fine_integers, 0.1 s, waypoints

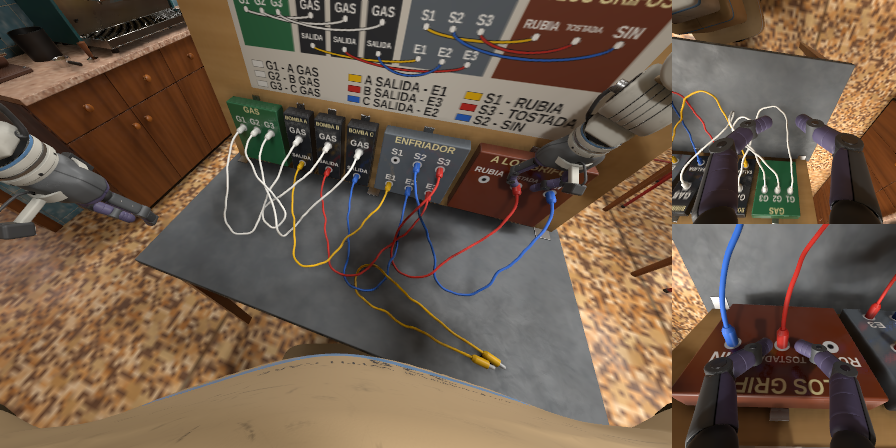R 469 -441 198, 31 -11 -95, 33 94 0, 25, tips 0 -22 146, 0 20 146. L 340 362 241, 21 -4 -98, 17 99 0, 27, tips 0 22 146, 0 -22 146. Base. Head 0 54. Camera 92 0 567, 58 0 -81, 0 -100 0
46949,-44136,19811,4741,27743,-783,2525,0,-2150,14575,0,2034,14622,33962,36189,24149,2505,29185,-307,2676,0,2182,14593,0,-2154,14627,0,0,0,-14,9435

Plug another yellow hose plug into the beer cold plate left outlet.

46233,-43910,20667,4650,27722,-814,2646,0,-2205,14575,0,2127,14628,33963,36246,24087,2408,29192,-344,2699,0,2202,14599,0,-2176,14646,-24,-32,3,-138,9292
